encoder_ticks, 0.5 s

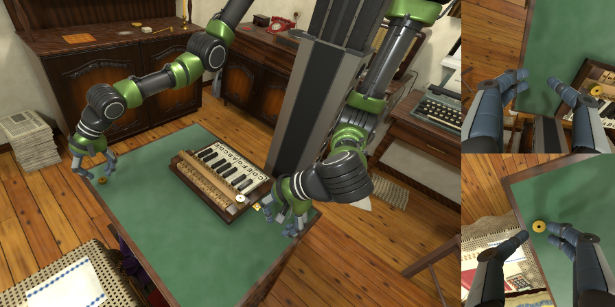R joints 0 37 48 -10 -45 -165, 745 -232 828, 0 0 -100, -98 19 0, 29, tips 0 -23 145, 12 22 146, -12 22 146. L joints 15 8 101 42 -107 99, 506 258 882, 0 0 -100, 17 -99 0, 29, tips 0 23 146, 12 -22 147, -12 -22 146. Torso joints 657. Base. Camera 869 364 1397, -58 -47 -66, -70 71 11
2047,2468,2591,1938,1532,172,29,0,-23,145,12,22,146,-12,22,146,2214,2136,3197,2527,831,3171,29,0,23,146,12,-22,147,-12,-22,146,657,0,0,2048

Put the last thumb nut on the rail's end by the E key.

2047,2484,2523,1928,1584,186,29,0,-23,145,12,22,146,-12,22,146,2214,2136,3197,2527,831,3171,29,0,24,146,12,-23,147,-12,-22,146,657,0,0,2048
